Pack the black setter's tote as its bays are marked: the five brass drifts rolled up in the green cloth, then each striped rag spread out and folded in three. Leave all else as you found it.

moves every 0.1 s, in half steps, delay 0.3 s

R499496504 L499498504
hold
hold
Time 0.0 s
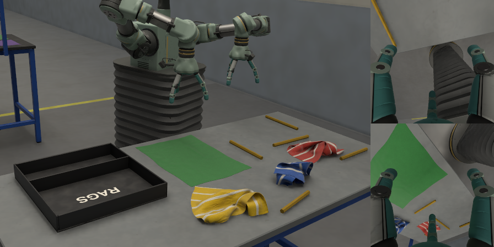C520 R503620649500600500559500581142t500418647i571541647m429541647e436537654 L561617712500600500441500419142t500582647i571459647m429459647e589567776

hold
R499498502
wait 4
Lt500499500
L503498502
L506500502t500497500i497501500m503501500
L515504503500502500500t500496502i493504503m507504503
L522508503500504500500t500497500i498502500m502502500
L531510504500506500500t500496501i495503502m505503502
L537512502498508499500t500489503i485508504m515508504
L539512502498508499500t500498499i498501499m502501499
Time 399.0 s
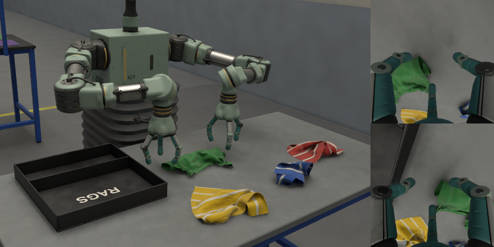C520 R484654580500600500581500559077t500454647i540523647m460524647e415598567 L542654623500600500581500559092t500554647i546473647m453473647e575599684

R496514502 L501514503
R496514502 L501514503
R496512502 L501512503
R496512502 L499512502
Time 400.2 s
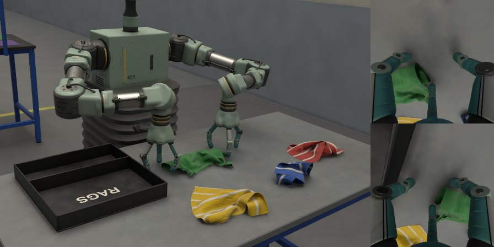C520 R483661580500600500581500559077t500454647i540523647m460524647e414603567 L542661623500600500581500559092t500554647i546473647m453473647e575604685

hold
hold
L498498503
hold
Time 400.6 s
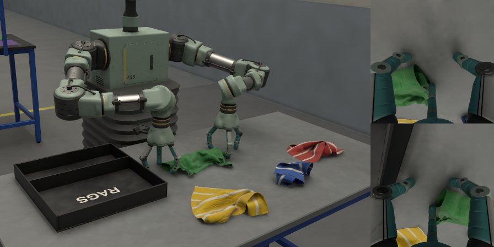C520 R483663580500600500581500559077t500454647i540523647m460524647e414604567 L542663623500600500581500559092t500554647i546473647m453473647e575605686

R499498502
R499500502 L499500502
R499502502 L499502502
R502502504 L497502501
R504502505 L494502498
R509502508 L492500497i501499500
R511502509 L489500495
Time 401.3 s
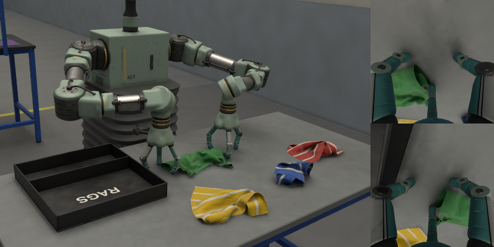C520 R483663580500600500581500559077t500454647i540523647m460523647e414605567 L542663623500600500581500559092t500554647i546473647m453473646e575605686

R513500513i501501500 L488500492
R515500514m499501500 L487500491
R516500515 L485500490
R516500515 L484500492
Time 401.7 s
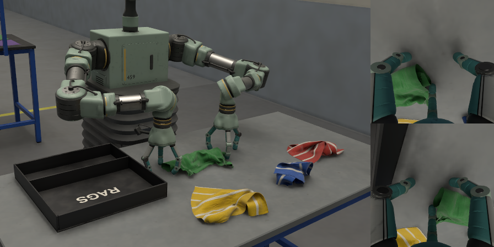C520 R485663581500600500581500559076t500454647i540523646m460523647e415605568 L541663623500600500580500559092t500554647i547473647m453473646e574606685

R516500515 L484500492
R516500515 L484500492i500499500
R516500515 L485500490m499498500
R516500513 L487500491
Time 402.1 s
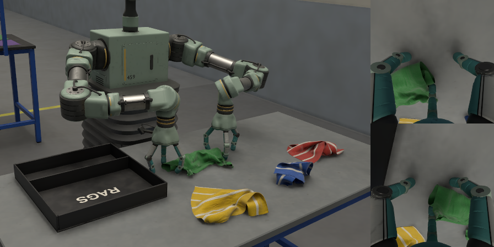C520 R488664583500600500581500559077t500454647i541523646m459523646e418605568 L539663621500600500581500559092t500554647i547473647m453474646e573606683

R512500510i501502501m499502500 L488500492
R509498508 Li501499500m500498501
L494500498
R501500506m500500501 L496500499
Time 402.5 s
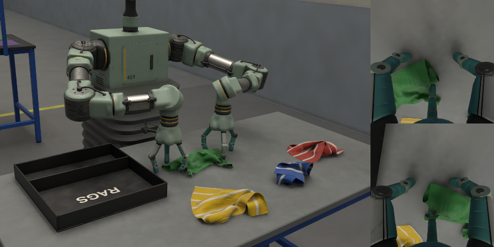C520 R491664585500600500581500559077t500454647i541523646m459523646e422605569 L537663619500600500581500559093t500554647i547473647m453473646e572606680

Rm501499500 Li500501500
Rm501499500
hold
hold
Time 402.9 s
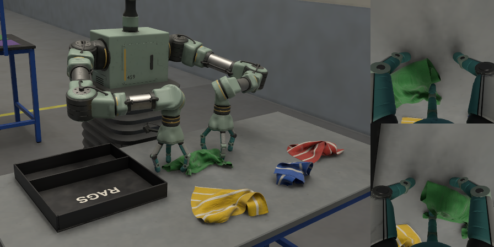C520 R491663585500600500581500559078t500454647i541523647m459524647e423605569 L536663619500600500580500559093t500554647i548473647m453473647e572606680

Lm500499500
R499502502 L499502502
Rt500505500i496498500m504497500 Lt500496500i495502500m504502500
R501502503 L497504501
Rt500505500m504497500 L496502499t500496500i495502500
R501502503t500505500i495498500m504498500 Lt500496500i495503500m504502500
R501502503t500505500i495498500m505498500 L496502499t500496500m504502500
R502502504t500505500i495498500 L496502499t500495500i496503500m504502500
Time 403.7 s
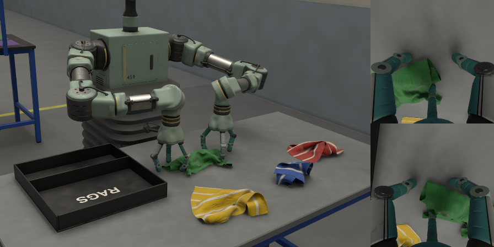C520 R492663586500600500581500559072t500458647i540522647m461522647e423605569 L536663619500600499580500559088t500551647i545474646m453473647e572606680

Rt500505500i495498500m505498500 L494502498t500495500i496502500m505502500
R502502504t500505500i495498500m505498500 L494502498501500498500t500495500i496502500m505502500
Rt500505500i495498500 Lt500495500i495502500m505502500
R502504504t500505500i495498500m505498500 L496504499t500495500m505502500
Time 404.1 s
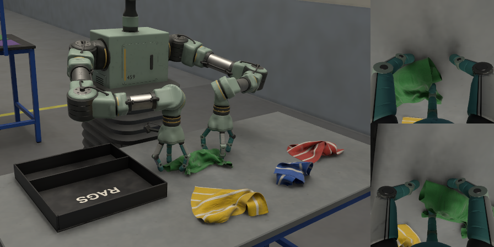C520 R492663586500600500581500559062t500464647i536520647m465520647e424605569 L536663618500600500580500559079t500545647i541477646m455475646e571606679

Rt500505500i495498500m505498500 L496504499t500495500i496502500m505502500
R501504506t500505500i495498500 L496504499t500495500i496502500
Rt500505500i495498500m505498500 L496504499t500495500i496502501m505502501
R501502506t500505500m505498500 L496504499t500494500i496502501
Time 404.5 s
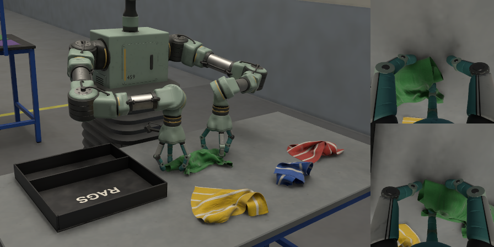C520 R493663586500600500581500559053t500470647i532518647m468518647e424606569 L535663618500600500580500559070t500540647i538479646m459477646e571606678

R501504506t500505500i495498500 L496504499t500494499i495501500m505502500
Rt500505500m506499500 L496504499t500495500i495501500m505502500
Rt500505500i494499500m506499500 L496504499t500495500i495501500m505502500
Rt500505500i494499500m507499500 L495504497t500496500i495501500m505502500
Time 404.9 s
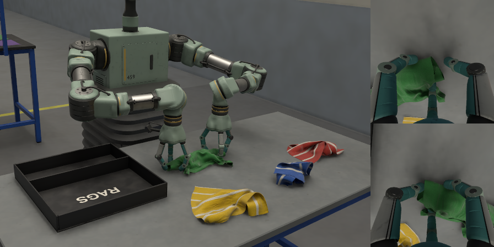C520 R493663587500600500581500559047t500475647i531516647m469516647e425606569 L534663618500600500580500559063t500534647i536481647m462479647e571606678

Rt500505500 Lt500495500i495501500m505502500
Rt500505500i493499499m507499499 L495504497t500495500i495501500
R496504502t500505500i497501499m508499499 Lt500495500i495501500m505501500
Rt500505500 Lt500495500i495501500m505501500
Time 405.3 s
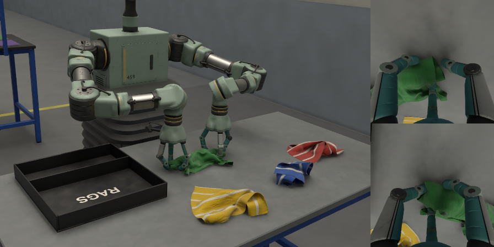C520 R493663587501600500581500559041t500482647i530515647m470515647e425606570 L534663617500600500580500559055t500528647i534483647m465481647e570606677

Rt500506500 Lt500495500i499498500m502499500
Rt500506500i499501500m506498500 Lt500495500i499498500m501498500
Rt500506500m506498500 L496502502t500495500
R498504503t500506500i499501500 Lt500495500
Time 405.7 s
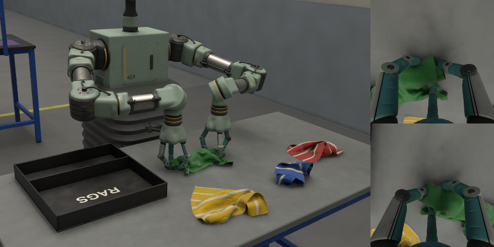C520 R493663587500600500581500559033t500488647i528515647m473514647e425606570 L534663617500600500580500559047t500521647i533484647m466483647e570606677

Rt500506499m507497499 L497504501t500495500
Rt500506499 L497504501t500495500
Rt500506499m507497499 Lt500495500m501498500
Ri499501500m507497499 Lt500495500
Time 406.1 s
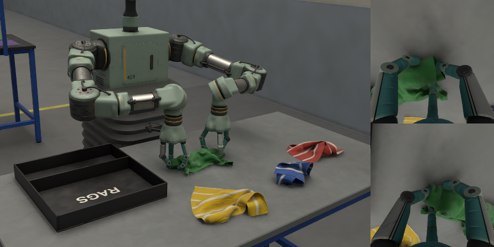C520 R493663587500600500581500559029t500494647i529516647m475513648e425605570 L534663617500600500580500560044t500515647i533484646m466482646e570606677

Rt500502499i497500500m504499499 Lt500495500
Rt500511493i484492494m517491492 Lt500495500
Rt500520486i472485487m528485484 Lt500499499
Rt500524482i465482481m535482478 Lt500490494i485507496m515508496
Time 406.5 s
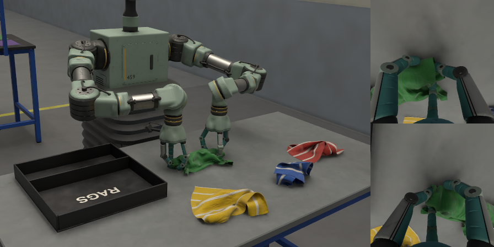C520 R493663587501600500581500559026t500498647i530516647m476512648e425605570 L534663617501600500580500560041t500510647i533483646m465482646e570606677

Ri472488484m533484479 Lt500481488i473515489m527515490
Rt500518487i481491490m526490484 Lt500473483i466519483m534519484
R503498507 Lm532516485
Rt500518487 Lt500480487i474511487m526509488
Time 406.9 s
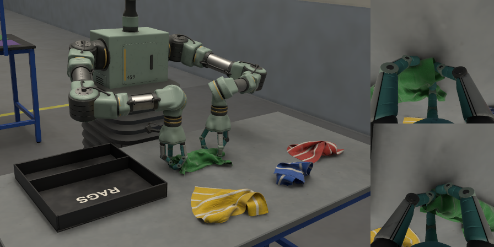C520 R493664586500600500581500559009t500505642i515507641m485504643e425606570 L534663617501600500580499560039t500510647i531484646m467483646e570606677

Ri480491489 Lt500482489i482505492
Rm526490483
Lt500482488i482506491m526508488
Lt500481487m527508487
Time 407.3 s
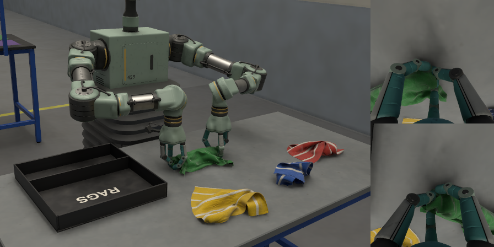C520 R493664586500600500581500559009t500505643i515506641m485503643e425606569 L534664617501600500580499560011t500499642i515496640m476493642e570606677

Li481507490
Lt500480487m527508487
hold
Lt500480486
